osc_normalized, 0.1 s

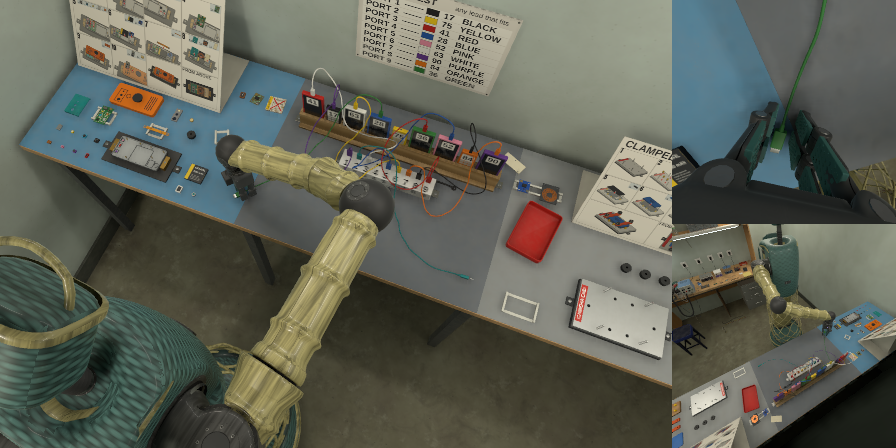R 643 215 820, 0 0 -100, -51 -86 0, 26. Base. Camera 183 -371 2242, 33 19 -93, 51 -86 0

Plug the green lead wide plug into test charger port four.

[0.000, 0.005, 0.000, 0.000, 0.000, 0.000, 0.54, 0.000, 0.000, 0.000]
